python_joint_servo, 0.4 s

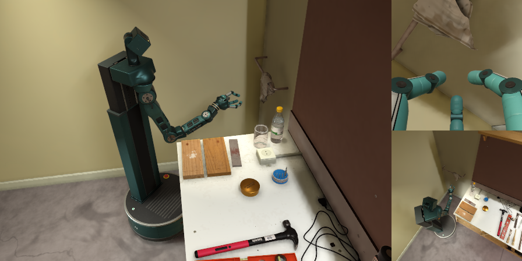R joints -50 11 104 113 -20 58, 408 487 976, 50 86 -12, 19 -25 -95, 37, tips 0 -26 153, 23 13 153, -23 14 153. Torso joints 553. Camera 1252 -1067 2096, -49 62 -61, 82 57 -7
arm.servo_j([-0.876, 0.196, 1.807, 1.972, -0.355, 1.014])
arm.gripper.move(0.037)
arm.move_thumb(0.000, -0.026, 0.153)
arm.move_index(0.023, 0.013, 0.153)
arm.move_middle(-0.023, 0.014, 0.153)
torso.move(0.553)

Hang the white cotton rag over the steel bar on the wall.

finish()
